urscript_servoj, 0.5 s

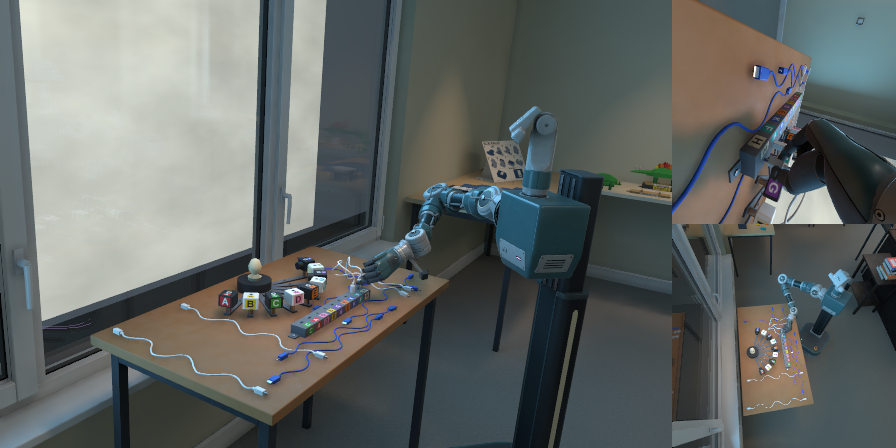R joints 24 81 -56 138 -6 -46 11, 465 -242 59, 72 -44 -53, 50 87 -5, 2, tips 18 34 124, 16 56 125, 7 45 63, -10 43 56, -22 42 51. Torso joints 626. Base. Camera 1023 1411 714, -26 -93 -26, -97 25 7
servoj([0.4258, 1.4148, -0.9795, 2.4095, -0.0987, -0.7961, 0.2005])
rq_move(251)
set_thumb([0.018, 0.034, 0.124])
set_index([0.016, 0.056, 0.125])
set_middle([0.007, 0.045, 0.063])
set_ring([-0.010, 0.043, 0.056])
set_little([-0.022, 0.042, 0.051])
set_torso([0.626])
set_base([0.000, 0.000, 0.0000])

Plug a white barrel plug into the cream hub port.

servoj([0.4133, 1.4147, -0.9839, 2.4048, -0.1206, -0.7917, 0.2147])
rq_move(255)
set_thumb([0.020, 0.050, 0.119])
set_index([0.019, 0.040, 0.119])
set_little([-0.021, 0.042, 0.051])
set_base([0.000, 0.000, 0.0001])
